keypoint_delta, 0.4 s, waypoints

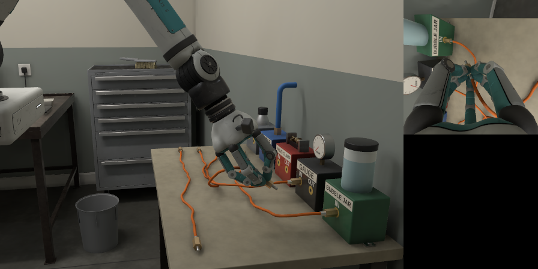R 122 282 711, 52 84 -16, -65 51 56, 7, tips 0 -13 141, 11 -5 143, 7 7 142, -8 8 142, -12 -5 143. Base. Camera 384, 0 26 97, 100 0 0

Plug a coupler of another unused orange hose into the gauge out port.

R499537506557453573530483566t500521484i465513465m478472466r523471466l535513466 B500500500
